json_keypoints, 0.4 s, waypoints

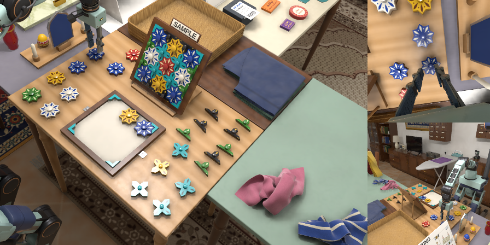R 683 132 66, 0 0 -100, -10 100 0, 36. Base. Camera -37 -828 1142, 50 33 -80, 65 -75 9
{"arm": {"points": [683.5, 132.5, 185.7, 686.2, 104.2, 65.9, 680.7, 159.7, 65.6]}, "base": [0.0, 0.0, 0.000]}

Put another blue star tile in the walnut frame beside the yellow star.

{"arm": {"points": [685.7, 138.5, 183.6, 689.3, 110.8, 63.6, 683.8, 166.4, 63.6]}, "base": [-0.2, -0.3, 0.000]}
